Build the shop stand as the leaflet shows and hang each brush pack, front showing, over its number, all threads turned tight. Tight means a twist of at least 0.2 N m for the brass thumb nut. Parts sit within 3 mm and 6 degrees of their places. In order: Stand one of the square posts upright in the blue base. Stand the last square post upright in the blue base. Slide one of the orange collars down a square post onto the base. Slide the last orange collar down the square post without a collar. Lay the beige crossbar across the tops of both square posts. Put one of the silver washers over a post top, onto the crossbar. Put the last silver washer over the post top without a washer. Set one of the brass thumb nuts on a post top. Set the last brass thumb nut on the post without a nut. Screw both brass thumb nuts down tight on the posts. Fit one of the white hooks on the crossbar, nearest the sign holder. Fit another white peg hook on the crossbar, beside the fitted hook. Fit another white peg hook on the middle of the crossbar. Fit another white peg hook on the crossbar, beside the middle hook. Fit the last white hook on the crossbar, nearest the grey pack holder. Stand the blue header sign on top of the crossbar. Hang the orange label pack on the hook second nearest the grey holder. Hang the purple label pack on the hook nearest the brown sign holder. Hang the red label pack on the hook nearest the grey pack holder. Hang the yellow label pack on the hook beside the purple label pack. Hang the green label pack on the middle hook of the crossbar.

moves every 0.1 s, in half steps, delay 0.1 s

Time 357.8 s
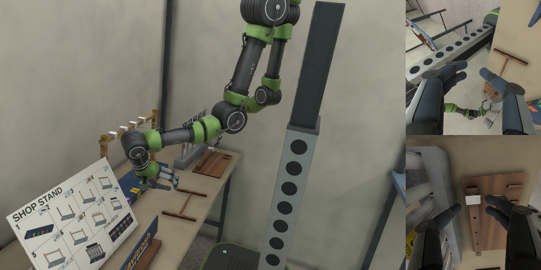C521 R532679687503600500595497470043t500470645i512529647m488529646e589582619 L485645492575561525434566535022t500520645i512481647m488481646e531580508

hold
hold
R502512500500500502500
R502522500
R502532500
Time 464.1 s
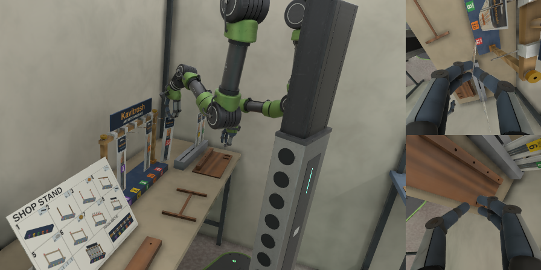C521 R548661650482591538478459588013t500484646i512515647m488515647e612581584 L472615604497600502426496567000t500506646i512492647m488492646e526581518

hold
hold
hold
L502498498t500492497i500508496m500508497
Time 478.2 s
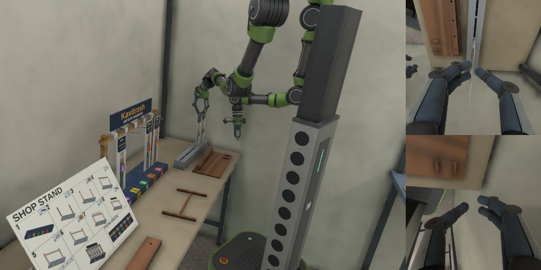C521 R569663683517593532502467595016t500483646i512516647m488516647e634582643 L510632691502600499407502537004t500511645i512490647m488490647e548571602

Lt500495500i500505500m500505500
Lt500498499i500502499m500502499
Lt500494497i500504497m500504497
Lt500492495i500506496m500506496
hold
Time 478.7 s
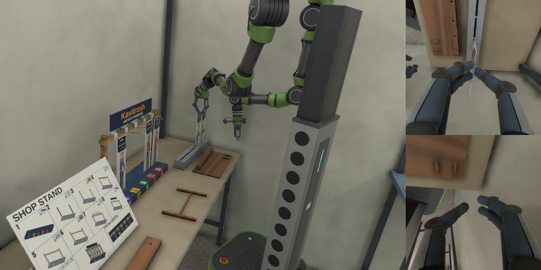C521 R569663683517593532502467595016t500483646i512516647m488516647e634582643 L510632691502600499407502537000t500508645i512493647m488493647e548571602

Lt500492497i500507498m500507498
Li500507498
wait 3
L500490498
L500480498
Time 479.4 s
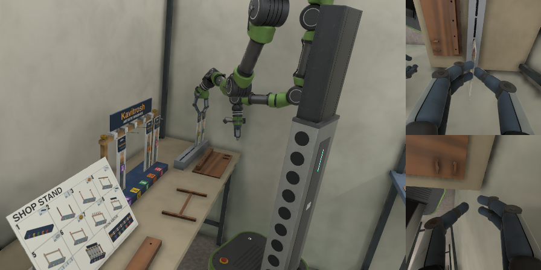C521 R569663683517593532502467595016t500483646i512516647m488516647e634582643 L510632691502600499407502537000t500508645i512493647m488493647e548571602

L500470498
L503464496
L503456496
L502450498
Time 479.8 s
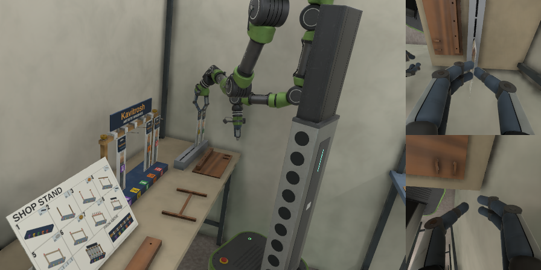C521 R569663683517593532502467595016t500483646i512516647m488516647e634582643 L510628691502600500407502537000t500508645i512493647m488493647e548571602

L500448498
L500454498
L500468498
hold
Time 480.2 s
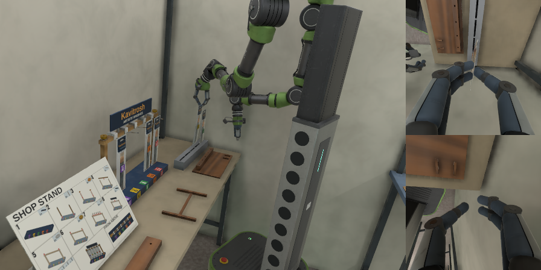C521 R569663683517593532502467595016t500483646i512516647m488516647e634582643 L510620691502600500407502537000t500508645i512493647m488493647e548571602

hold
hold
hold
L494488487
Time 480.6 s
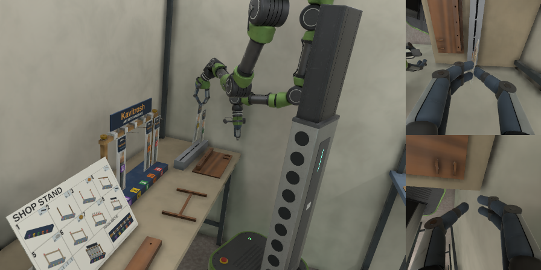C521 R569663683517593532502467595016t500483646i512516647m488516647e634582643 L510618691502600499407502537000t500508645i512493647m488493647e548571602

L485476474500502500500
L474460458
L465450447500504498500
L458438436
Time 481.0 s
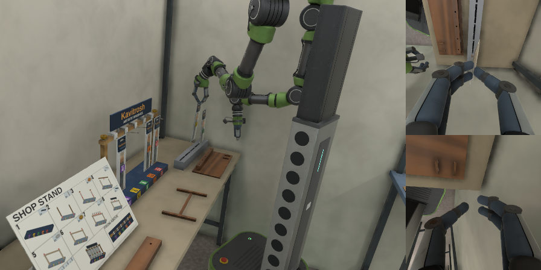C521 R569663683517593532502467595016t500483646i512516647m488516647e634582643 L507614687502600500407502538000t500508645i512493647m488493647e548572600

L456432427500504498500
L458432428
L463440434500504498500
L469450447
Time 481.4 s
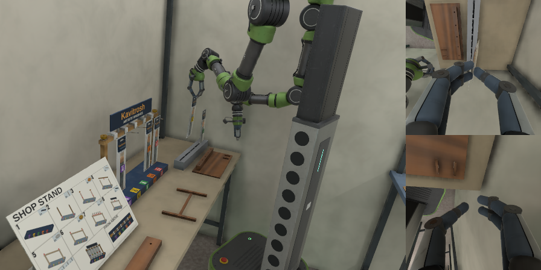C521 R569663683517593532502467595016t500483646i512516647m488516647e634582643 L499603676503600500408503540000t500508645i512493647m488493647e546574594

L477462461500504500500
L487476476500502500500
hold
hold
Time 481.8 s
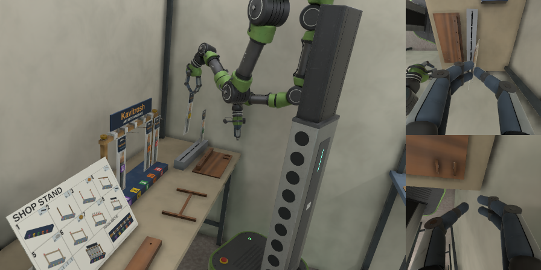C521 R569663683517593532502467595016t500483646i512516647m488516647e634582643 L496597669504600500409503541000t500508645i512493647m488493647e545575591

hold
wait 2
B499502502
B496510507
B492521515
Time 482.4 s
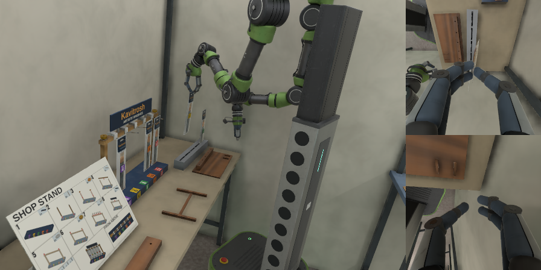C521 R569663683517593532502467595016t500483646i512516647m488516647e634582643 L495597669504600500409503541000t500508645i512493647m488493647e545575591

B487532523
B482541530
L496498485 B478549536
B476555541
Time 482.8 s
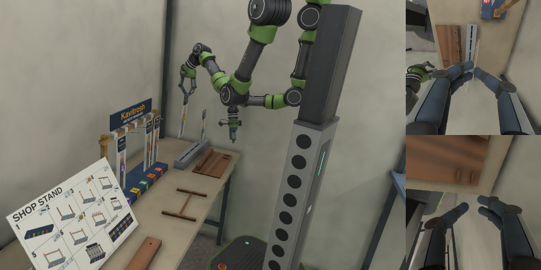C521 R560663669515593532496468595016t500483646i512516647m488516647e626582631 L487597650504600500407504536000t500508645i512493647m488493647e541575574

B474559545
B472561547
B472562547
B473560545
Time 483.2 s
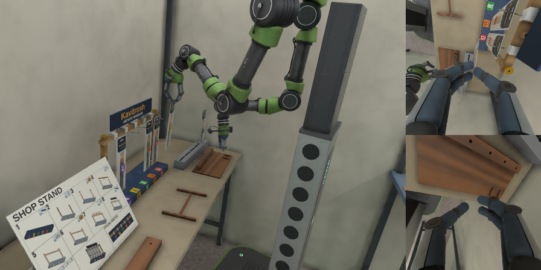C521 R542663635511593534484467593016t500483646i512516647m488516647e613582607 L472597607504600501403504523000t500508645i512493647m488493647e536575539

B475556542
B478551538
B481544533
B485535526
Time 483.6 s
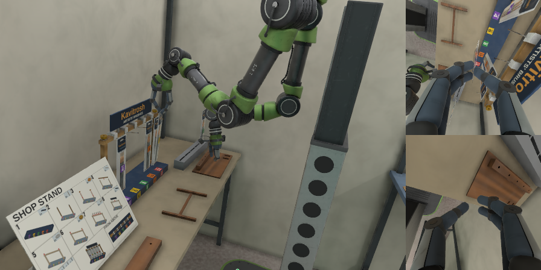C521 R530663600506593536472467590016t500483646i512516647m488516647e604582582 L464597563504600502401504511000t500508645i512493647m488493647e536575505

B490525519
B495514511
hold
hold
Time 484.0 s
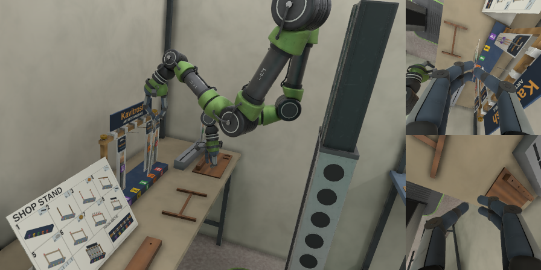C521 R525663583504593536467467588016t500483646i512516647m488516647e600582570 L462597543504600502400503505000t500508645i512493647m488493647e536575489

hold
hold
hold
hold
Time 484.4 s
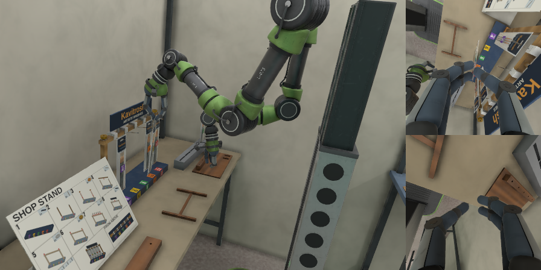C521 R525663585504593536467468589016t500483646i512516647m488516647e600582570 L462597545504600501400504505000t500508645i512493647m488493647e537575489

hold
hold
hold
hold
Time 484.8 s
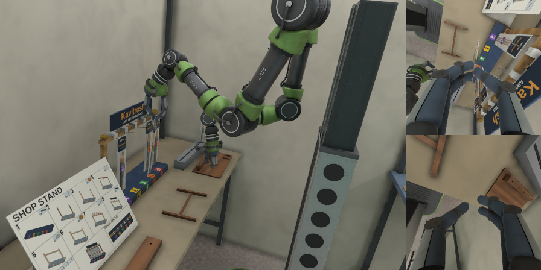C521 R525663583504593536467467589016t500483646i512516647m488516647e600582570 L462597543504600502400503505000t500508645i512493647m488493647e537575489

hold
hold
L498510502500508500500
L491524505500516502500
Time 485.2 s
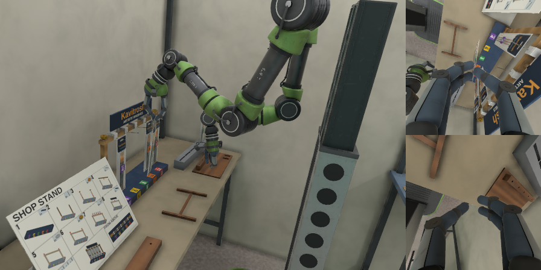C521 R525663584504593536467467589016t500483646i512516647m488516647e600582570 L462597544504600501400503505000t500508645i512493647m488493647e537575489

L482542512500528502500
L478554515500536502500
L475562519499542504500
L475562519499540504500
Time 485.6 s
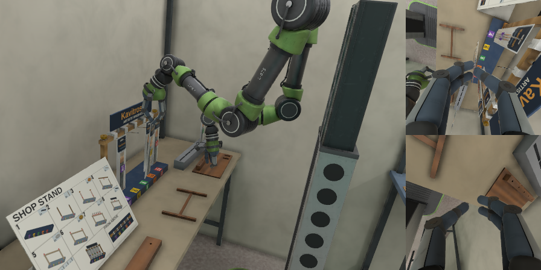C521 R525663584504593536467467589016t500483646i512516647m488516647e600582570 L459603546503600501402503519000t500508645i512493647m488493647e536575488

L473554519499534504500
L470540516500526502500
L468526514502516502500
L470514512
